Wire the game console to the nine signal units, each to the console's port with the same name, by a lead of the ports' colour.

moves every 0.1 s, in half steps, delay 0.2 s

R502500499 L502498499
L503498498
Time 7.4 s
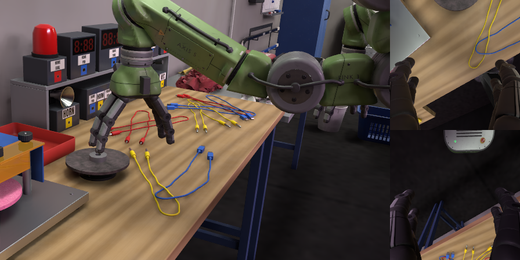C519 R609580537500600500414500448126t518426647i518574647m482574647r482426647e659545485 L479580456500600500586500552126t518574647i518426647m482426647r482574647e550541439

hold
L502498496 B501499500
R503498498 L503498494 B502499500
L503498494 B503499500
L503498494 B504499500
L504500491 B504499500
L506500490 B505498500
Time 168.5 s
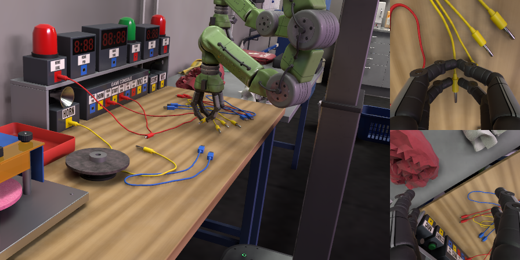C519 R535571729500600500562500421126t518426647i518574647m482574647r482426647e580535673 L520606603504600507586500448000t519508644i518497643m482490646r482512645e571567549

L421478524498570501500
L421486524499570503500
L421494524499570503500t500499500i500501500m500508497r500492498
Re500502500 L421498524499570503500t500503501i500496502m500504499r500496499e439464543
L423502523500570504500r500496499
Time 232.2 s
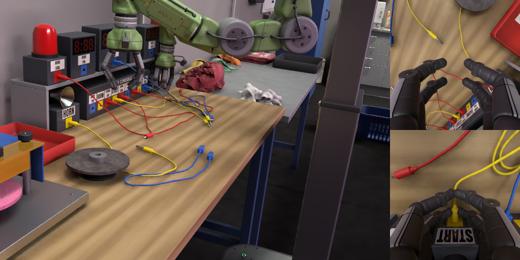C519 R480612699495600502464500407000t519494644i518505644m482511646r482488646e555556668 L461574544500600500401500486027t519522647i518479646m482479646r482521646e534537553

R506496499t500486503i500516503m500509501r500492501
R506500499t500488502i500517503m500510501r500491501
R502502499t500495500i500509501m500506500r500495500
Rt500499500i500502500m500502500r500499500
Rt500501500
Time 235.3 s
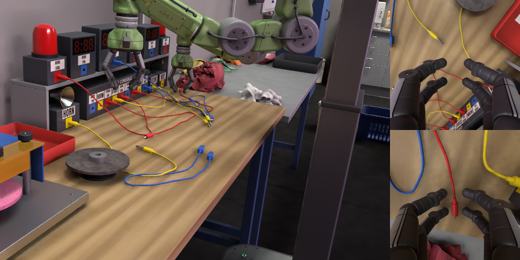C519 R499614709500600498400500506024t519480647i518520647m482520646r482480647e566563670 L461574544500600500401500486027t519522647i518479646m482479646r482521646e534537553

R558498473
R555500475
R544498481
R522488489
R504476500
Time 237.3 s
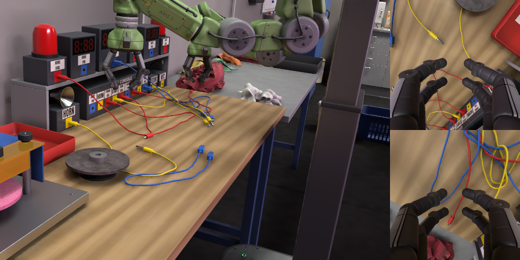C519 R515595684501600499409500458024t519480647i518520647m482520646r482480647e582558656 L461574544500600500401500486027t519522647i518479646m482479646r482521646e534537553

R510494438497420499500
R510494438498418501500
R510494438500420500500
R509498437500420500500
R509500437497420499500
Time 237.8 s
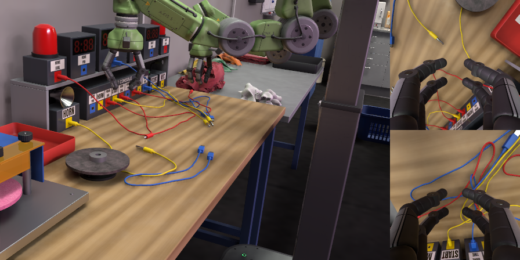C519 R517593667502600500464500407024t519480647i518520647m482520646r482480647e588555651 L461574544500600500401500486027t519522647i518479646m482479646r482521646e534537553

R510500438497420499500
R510500438500420500500
R510502438500420500500
R510506438497420499500
R510506438497420499500
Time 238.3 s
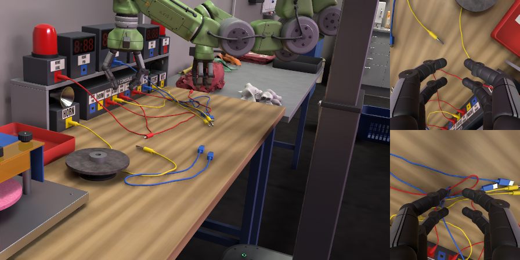C519 R519594648502600502545501411024t519480647i518520647m482520646r482480647e592552648 L461574544500600500401500486027t519522647i518479646m482479646r482521646e534537553

R510508438498420501500
R508510439498420501500
R509512441500420500500
R509516441500420500500
R509520441497422499500
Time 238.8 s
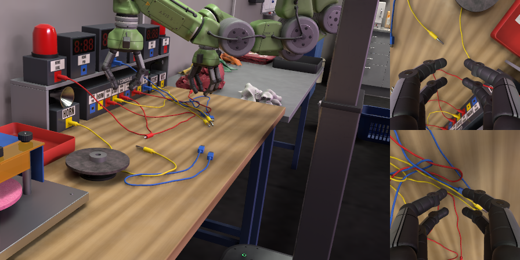C519 R520596633501600502591500459024t519480647i518520647m482520646r482480647e593551647 L461574544500600500401500486027t519522647i518479646m482479646r482521646e534537553

R510530443497432499500
R511536447498446501500
R508538463498470501500
R505534481
R503520494
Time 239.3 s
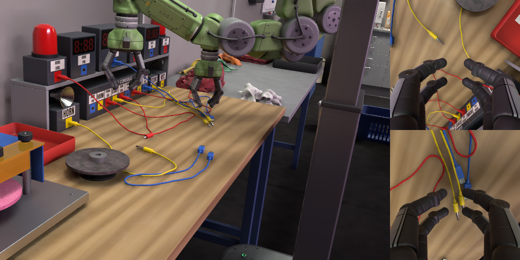C519 R522604617500600503598499520024t519480647i518520647m482520646r482480647e592553645 L461574544500600500401500486027t519522647i518479646m482479646r482521646e534537553

hold
R502500503
hold
R503500494
R506498459500496500500
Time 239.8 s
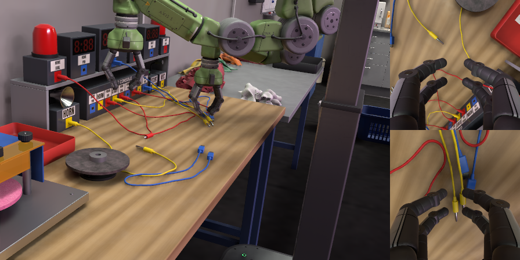C519 R522608616500600502598500521024t519480647i518520647m482520646r482480647e592555645 L461574544500600500401500486027t519522647i518479646m482479646r482521646e534537553

R511500424500492500500
R513508416
R513518427
R508522455498500501500
R506524483
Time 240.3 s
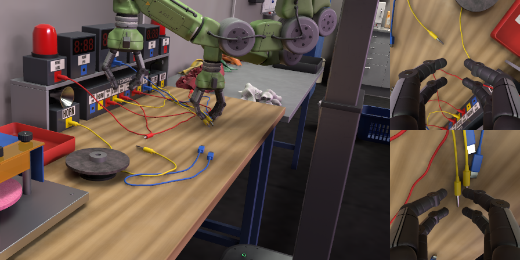C519 R524610599500600503597499524024t519480647i518520647m482520646r482480647e588556640 L461574544500600500401500486027t519522647i518479646m482479646r482521646e534537553

R505520497
R500514500
R478506499
R462502502
R474500515
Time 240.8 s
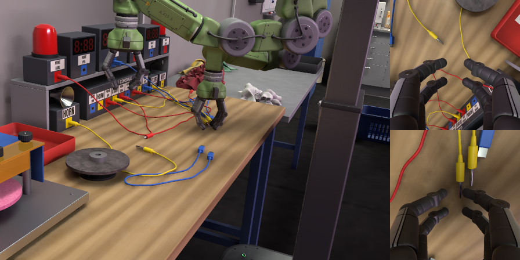C519 R524615596500600502597500525024t519480647i518520647m482520646r482480647e586557639 L461574544500600500401500486027t519522647i518479646m482479646r482521646e534537553

R498500532
R502500547
R495500559
R489500564
R490500562
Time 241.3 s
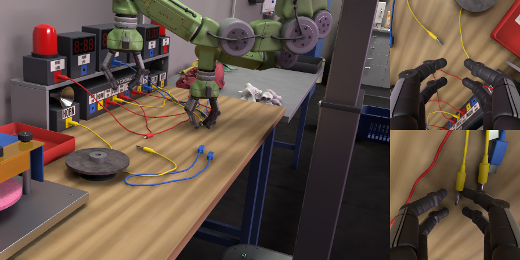C519 R518615604500600501597500525024t519480647i518520647m482520646r482481647e586557641 L461574544500600500401500486027t519522647i518479646m482479646r482521646e534537553

R493498544
R496498525
hold
hold
R503500501
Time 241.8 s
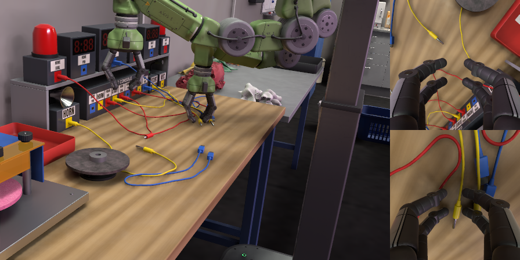C519 R516615616500600501597500525023t519480647i518519647m482520646r482481647e588557644 L461574544500600500401500486027t519522647i518479646m482479646r482521646e534537553

hold
R504500502500502500500t500503500i500497500m500497500r500503500
R507500508500514500500t500505500i500495500m500495500r500505500
R512502512500524500500t500505500i500495500r500505500
R511506510501518502500t500505500i500495500m500495500r500505500
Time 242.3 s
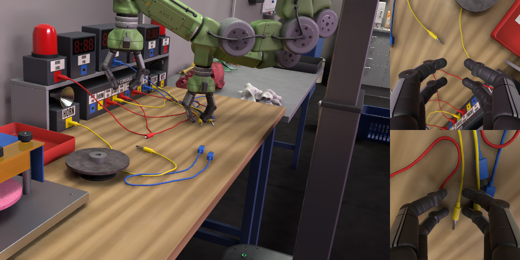C519 R517615616500600502597500523021t519482647i518518647m482519646r482482647e588557644 L461574544500600500401500486027t519522647i518479646m482479646r482521646e534537553

R506512506t500505500i500495500m500495500r500505500
Rt500503499i500496499m500497499r500503499
R502514503t500506497i500490496m500490497r500510497
R502514503t500510495i500485493m500484493r500516493
Rt500511495i500484493m500482493r500518493
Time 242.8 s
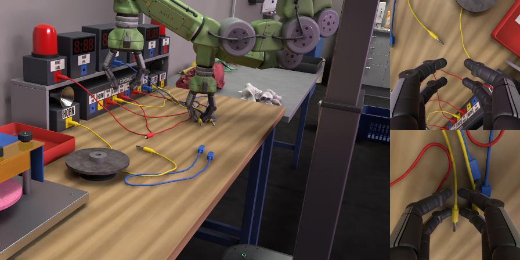C519 R518615617499600501599501512007t519489646i518511646m482514646r482487646e590558645 L462574544499600500401499486027t519522647i518479646m482479646r482521646e533537553

hold
R506512503
hold
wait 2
R506492510
R504472523502502499500
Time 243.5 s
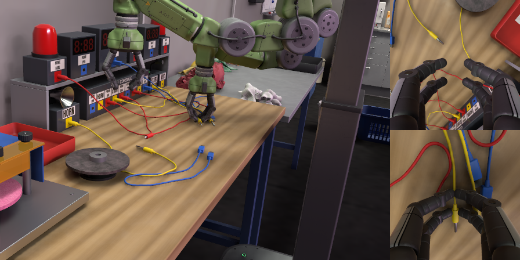C519 R517615617499600501599501512000t519492644i518506644m482511645r482488645e590558645 L461574544500600500401500486027t519522647i518479646m482479646r482521646e533537553

R497452550502512499500
R496446579502528499500m500483493
R495458594500548500500r500517492
R494472596500564500500
R493482597502572499500
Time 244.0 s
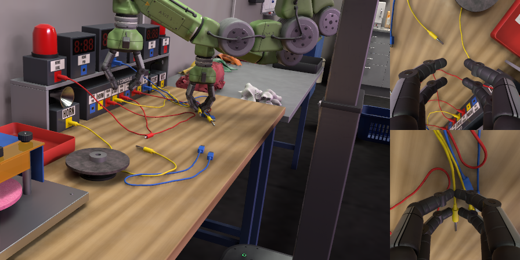C519 R517606630500600501600500497000t519492644i518506644m482511646r482489646e592555647 L461574544500600500401500486027t519522647i518479646m482479646r482521646e534537553

R491488598502574499500
R491492598502574499500
R491496598503574501500
R490498597503574501500
R490500597502572499500e472500519
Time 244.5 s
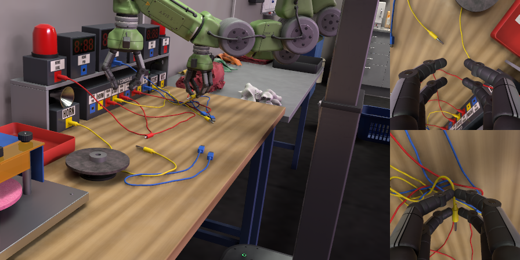C519 R515602656501600501576500436000t519492644i518506644m482511646r482489646e589555650 L461574544500600500401500486027t519522647i518479646m482479646r482521646e534537553

R488504598502572499500e467498522
R485506597503572501500
R484508595503572501500
R484510595501572502500
R482512595501572502500
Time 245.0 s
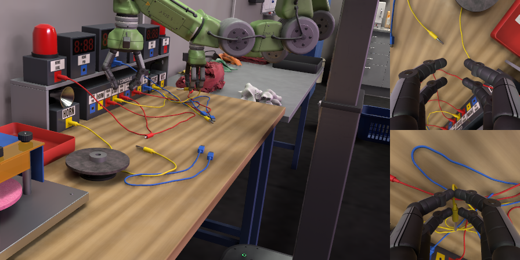C519 R511604685502600500511500401000t519492645i518506644m482511646r482489646e580556657 L461574544500600500401500486027t519522647i518479646m482479646r482521646e534537553

R478514592501568502500
R469520593503544501500
R464524589503518501500
R466522564
R474516534501500502500i500488494
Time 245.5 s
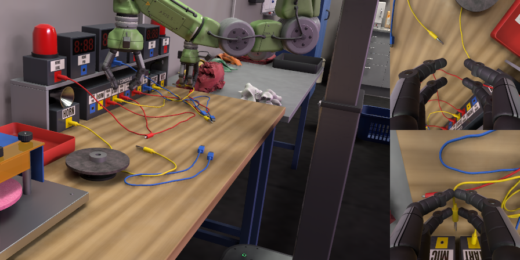C519 R505608708502600499464500407000t519492645i518506644m482511646r482489646e567555670 L461574544499600500401499486027t519522647i518479646m482479646r482521646e534537553

R486508511
hold
hold
hold
hold
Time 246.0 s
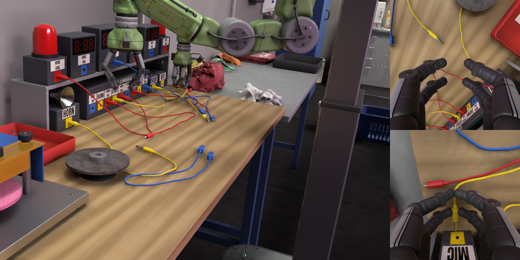C519 R500611715502600499463500407000t519492645i518506644m482511646r482489646e563554673 L461574544500600500401500486027t519522647i518479646m482479646r482521646e534537553

R489500502
R480500502501500502500
R481498504
R486498504
R487498505
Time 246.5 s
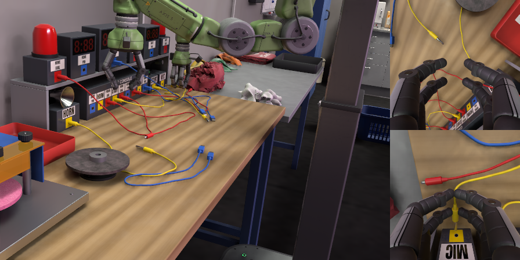C519 R496611716501600500463500407000t519492645i518506644m482511646r482489646e561553674 L461574544500600500401500486027t519522647i518479646m482479646r482521646e534537553

R487500505501498502500
R490500506503498505500
R495500503504500507500r500518492
R497500502504500507500
R498500501501500506500
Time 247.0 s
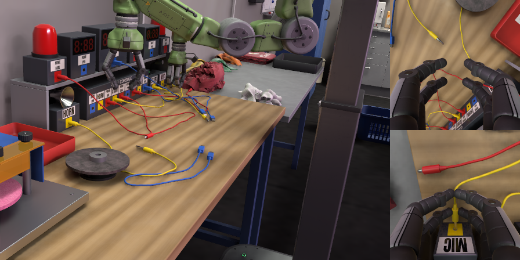C519 R493612717499600501464500407000t519492645i518506644m482511646r482489646e559553675 L461574544500600500401500486027t519522647i518479646m482479646r482521646e534537553

R498498501500500504500
hold
hold
R493498504
R487498505
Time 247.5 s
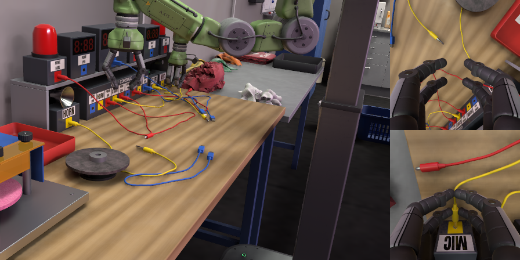C519 R493612717495600502464500407000t519492645i518506644m482511646r482489646e560554674 L461574544500600500401500486027t519522647i518479646m482479646r482521646e534537553

R483496507
R483498507
R487498505
Rr500517492
Rt500504498i500494497m500489495r500512495
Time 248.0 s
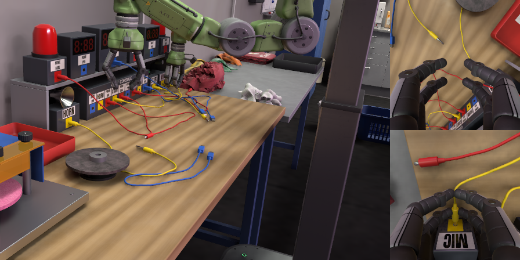C519 R491612718496600502463500407000t519492645i518506644m482511646r482489646e558553676 L462573544499600500401499486027t519522647i518479646m482479646r482521646e534537553

R493498504t500495501i500505501m500500499r500501499
R495498503t500489502i500513502m500507501r500493501
R497498502t499488502i500514502m500508501r500492500
Ri500513502m500508501r500492501
Ri500505501m500504501r500496501
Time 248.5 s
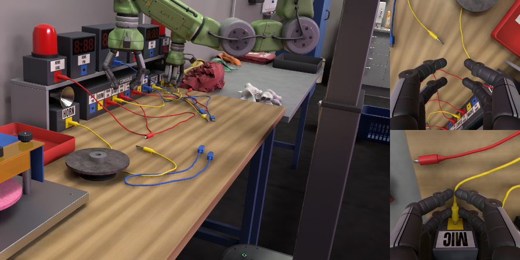C519 R489612718495600502464500407011t519486646i518512645m482514646r482485646e558552676 L461574544500600500401500486027t519522647i518479646m482479646r482521646e533537553

R506496499m500501500r500499500
Ri500499500
hold
hold
R510500497498500497500
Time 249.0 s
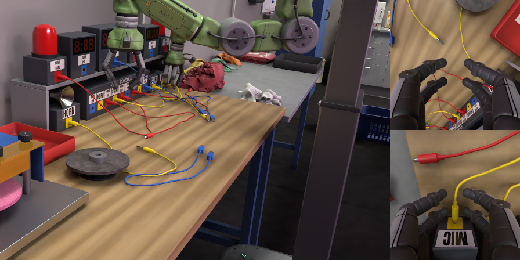C519 R490612718495600502464500407024t518480647i518520647m482520647r482480646e558553675 L461573544499600500401499486027t519522647i518479646m482479646r482521646e534537553

R519500493497502495500
R522500494
R518500494499500498500t500502500i500498500m500498500r500502500
R510498497t500504499i500495499m500495499r500505499
R506500499t500502500i500499500m500499500r500501500
